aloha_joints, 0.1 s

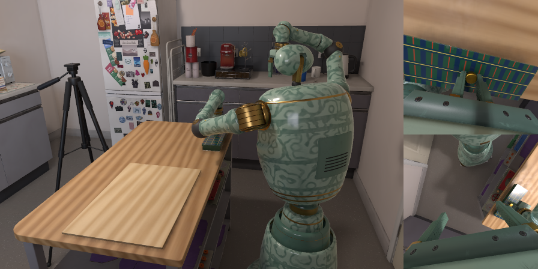R joints 151 34 -91 101 -95 135 -157, 387 -141 394, 0 0 -100, 0 100 0, 110. L joints 77 19 -55 82 112 -138 -27, 581 119 52, 2 -1 -100, 76 -64 2, 23. Torso joints 223. Base. Camera -877 953 695, 83 -42 -36, -46 -89 -2
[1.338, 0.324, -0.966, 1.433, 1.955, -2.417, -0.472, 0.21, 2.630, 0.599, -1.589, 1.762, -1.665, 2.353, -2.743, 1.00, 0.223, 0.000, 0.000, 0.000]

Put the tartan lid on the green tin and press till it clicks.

[1.305, 0.314, -0.935, 1.430, 1.922, -2.427, -0.483, 0.09, 2.629, 0.596, -1.591, 1.759, -1.666, 2.352, -2.745, 1.00, 0.223, 0.000, 0.000, 0.000]
